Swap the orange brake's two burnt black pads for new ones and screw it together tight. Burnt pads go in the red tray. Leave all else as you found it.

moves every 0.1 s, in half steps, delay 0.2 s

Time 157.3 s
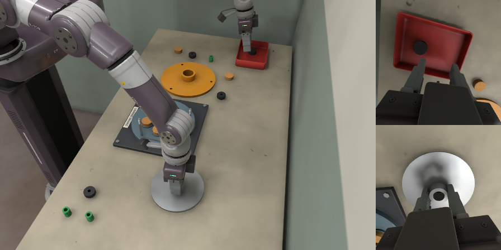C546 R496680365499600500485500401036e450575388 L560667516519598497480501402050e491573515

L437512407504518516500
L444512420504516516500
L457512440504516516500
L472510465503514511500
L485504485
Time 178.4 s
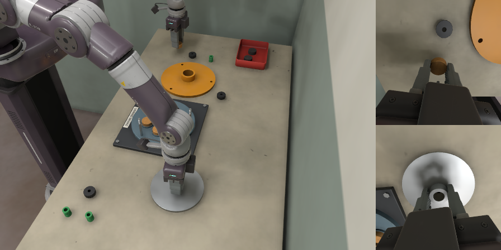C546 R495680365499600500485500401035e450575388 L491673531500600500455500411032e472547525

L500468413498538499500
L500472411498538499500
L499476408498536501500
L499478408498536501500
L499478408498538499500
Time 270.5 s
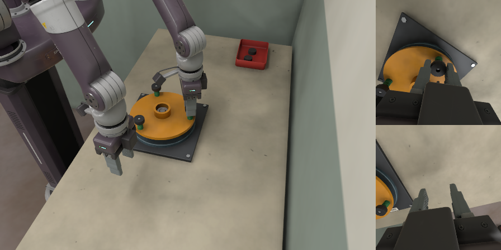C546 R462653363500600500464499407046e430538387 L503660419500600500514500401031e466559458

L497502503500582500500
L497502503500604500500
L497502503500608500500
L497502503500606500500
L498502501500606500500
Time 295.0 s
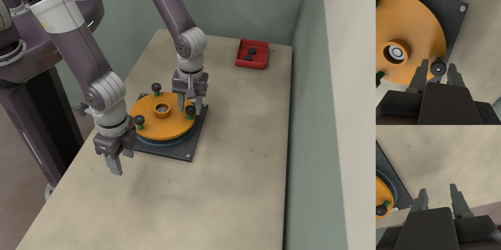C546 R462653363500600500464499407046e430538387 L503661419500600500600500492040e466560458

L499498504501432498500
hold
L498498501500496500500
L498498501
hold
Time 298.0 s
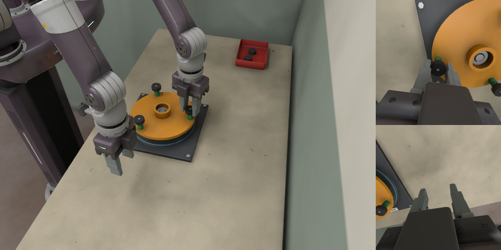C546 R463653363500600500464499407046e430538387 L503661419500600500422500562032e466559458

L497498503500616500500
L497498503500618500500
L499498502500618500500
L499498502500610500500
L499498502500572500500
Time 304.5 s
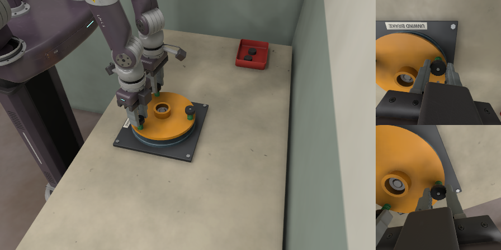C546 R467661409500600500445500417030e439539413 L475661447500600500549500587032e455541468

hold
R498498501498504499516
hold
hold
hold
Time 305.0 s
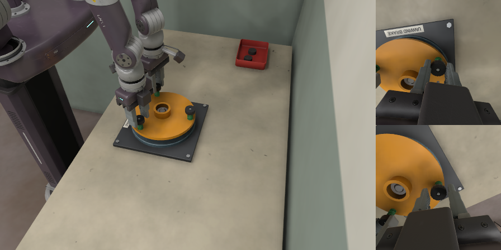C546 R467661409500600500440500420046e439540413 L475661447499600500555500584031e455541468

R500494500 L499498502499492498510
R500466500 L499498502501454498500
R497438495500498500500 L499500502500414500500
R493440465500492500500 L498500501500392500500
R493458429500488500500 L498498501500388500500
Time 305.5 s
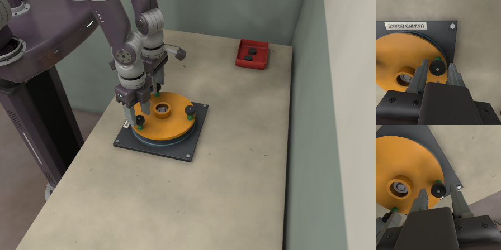C546 R467656409500600500439500421046e438537413 L475661447500600500535500594041e455541468

R491480406499486502500 L498498499500386500500
R489494397499484502500 L499498498500386500500
R490504395500484500500 L498498499500388500500
R489508397500484500500 L498498501500394500500
R488512401498482499500 L497498503500432500500
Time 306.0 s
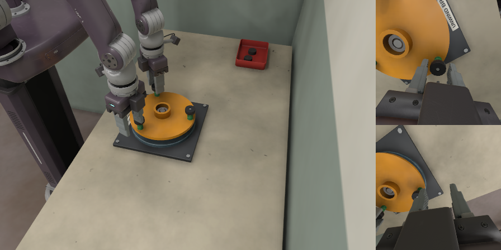C546 R465649388500600500449500414046e431532403 L475661447500600500439500579041e455541468

R489514407498482499500 L499500502500480500460
R491514429498484499500 L499500502500542500500
R493512450498486501500 L499498502500588500500
R497506474498490501500 L497498503500610500500
L499498504500614500500
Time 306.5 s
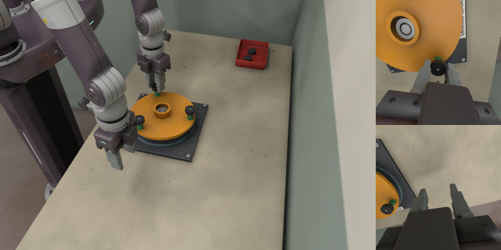C546 R463653366500600501462501408046e430537389 L475661447500600500425500566031e455541468

L499498504500616500500
L499498502500616500500
L498498501500616500500
L498498501500608500500
L499500502500570500500
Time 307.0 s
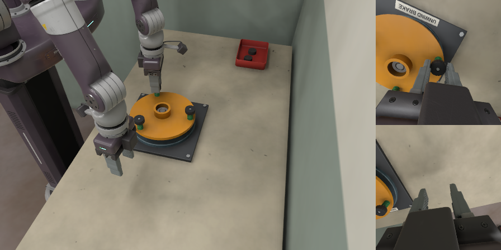C546 R463653363500600500465500406046e430539387 L475661447500600500517500599031e455541468

L499500502500530500500
hold
hold
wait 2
R499498504
hold
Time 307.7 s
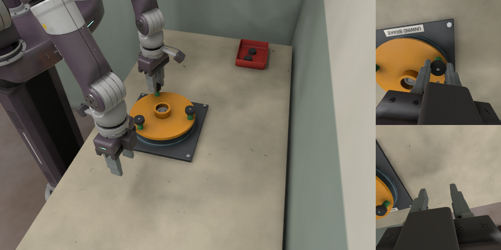C546 R463653363500600500465500406046e430539387 L475661447500600500554500584031e455541468

hold
hold
L498498501498454499510
L498498501498408499500
L499498502500386500500
L499500502500384500500
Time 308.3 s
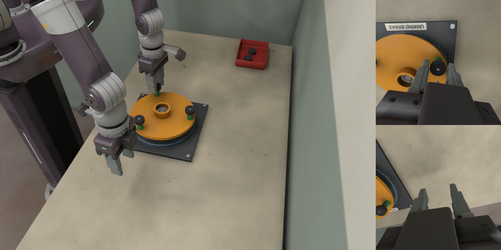C546 R463653364500600500465500406046e430539387 L475661447500600500536500593041e455541468

L499500502500386500500
L497498503500384500500
L498498501500386500500
L499498502500392500500
L499498502500432500500
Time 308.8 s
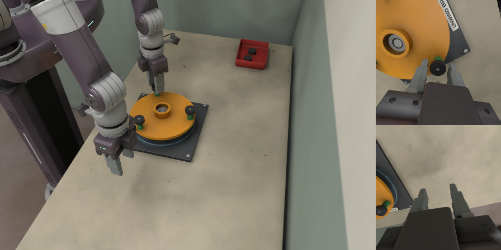C546 R463653364500600500465500406046e430539387 L475661447500600500438500578041e455541468

L499498502500480500460
L498500501500542500500
L498500501500588500500
L499498504500612500500
L499498504500616500500
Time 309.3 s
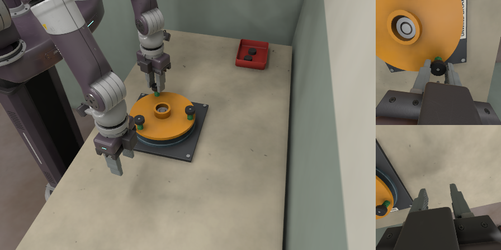C546 R463653364500600500465500406046e430539387 L475661447500600500424500565031e455541468

L499498502500616500500
L498498501500618500500
L498498501500620500500
L498498501500610500500
L499498502500572500500
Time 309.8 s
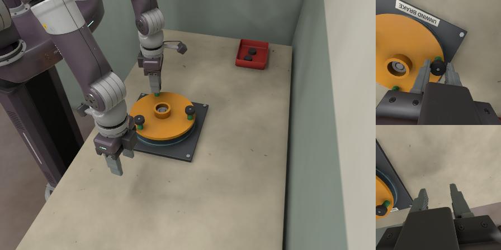C546 R463653364500600500465500406046e430539387 L475661447500600500516500599031e455541468

L499500502500532500500
hold
hold
L498500501500500500515
hold
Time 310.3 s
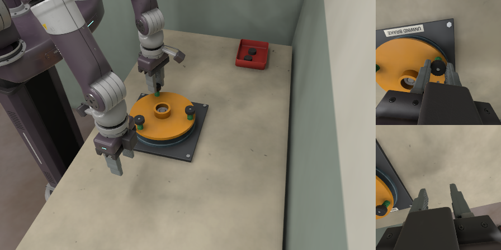C546 R463653364500600500465500406046e430539387 L475661447500600500555500584031e455541468

L499498502
hold
L499492502
L499466502
L502438507498498499500
R497496503 L519438535500484500500
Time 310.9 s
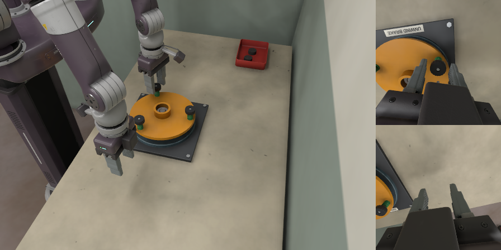C546 R463653364500600500465500406046e430539387 L475660447500600501555500584046e455541468

L540456565500470500500
L553480586500462500500
L559494593500460500500
L558504595502462501500
L558508595502462501500
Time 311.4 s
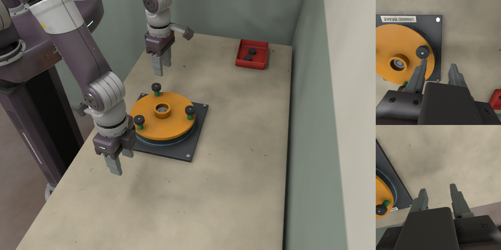C546 R462653364500600500465500406046e430538387 L481649455500600500542500591046e455532479

L556512590502460499500
L551514583502460499500
L539516567502460499500
L528514549502460499500
L513508527501460498500
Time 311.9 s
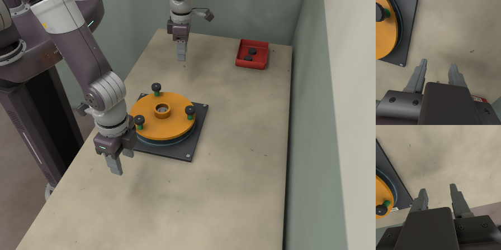C546 R462653364500600500465500406046e430538387 L496651478499600499509501600046e465534492

L506502510501460498500
L499498502501474498500
hold
hold
hold
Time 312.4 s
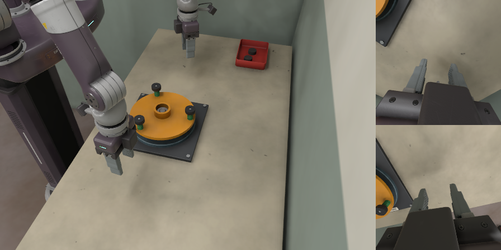C546 R462653364500600500465500406046e430538387 L501653486500600500473500596046e468536496

hold
hold
hold
hold
hold
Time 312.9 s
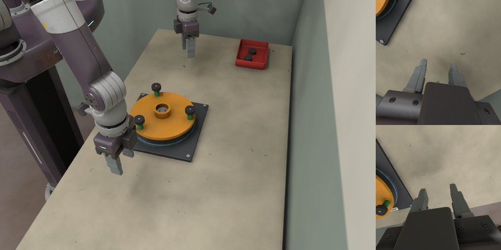C546 R463653364500600500465500406046e430538387 L501653486500600500473500596046e468536496

hold
hold
hold
hold
hold
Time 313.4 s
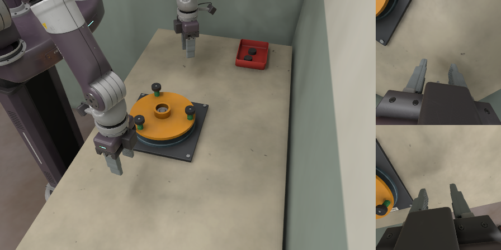C546 R462653364500600500465500406046e430538387 L501653486500600500473500596046e468536496

done
